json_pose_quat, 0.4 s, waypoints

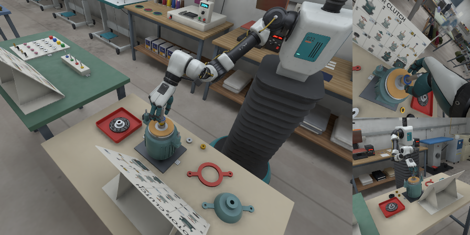R 563 -434 245, 0 0 -100, 98 -20 0, 37, tips 14 22 124, 24 73 125, 6 75 125, -10 43 56, -22 41 51. Base. Camera 1012 -171 770, -64 -28 -71, -48 87 8
{"arm": {"position": [0.563, -0.434, 0.245], "rotation": [0.002, 0.775, 0.632, -0.002], "gripper": 0.037, "thumb": [0.014, 0.022, 0.124], "index": [0.024, 0.073, 0.125], "middle": [0.006, 0.075, 0.125], "ring": [-0.010, 0.043, 0.056], "little": [-0.022, 0.041, 0.051]}, "base": [0.000, 0.000, 0.000]}

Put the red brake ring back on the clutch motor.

{"arm": {"position": [0.570, -0.396, 0.285], "rotation": [0.002, 0.801, 0.599, -0.001], "gripper": 0.063, "thumb": [0.015, 0.003, 0.124], "index": [0.023, 0.090, 0.125], "middle": [0.006, 0.091, 0.125], "ring": [-0.010, 0.042, 0.064], "little": [-0.022, 0.040, 0.057]}}
